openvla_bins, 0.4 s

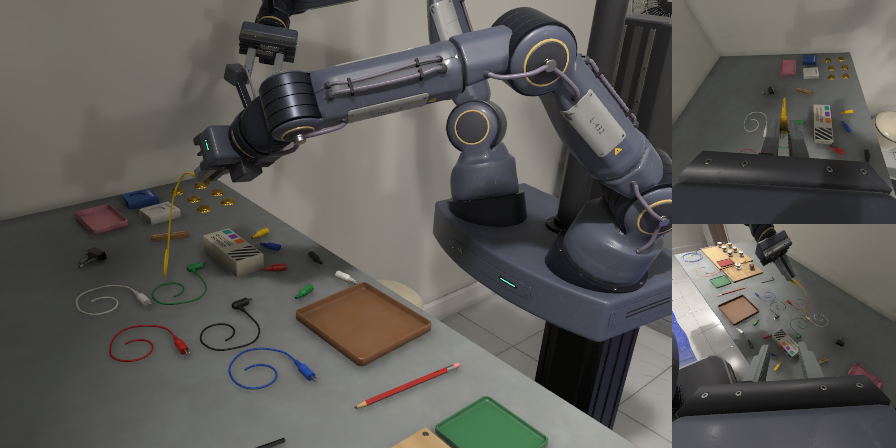R -144 -279 1182, -10 87 -48, -99 -15 -7, 40. L -191 -76 919, -61 31 73, 74 -11 66, 11. Camera 553, 2 -91 -42

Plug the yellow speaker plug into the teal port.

122 130 111 154 109 142 79 139 87 188 113 169 153 0
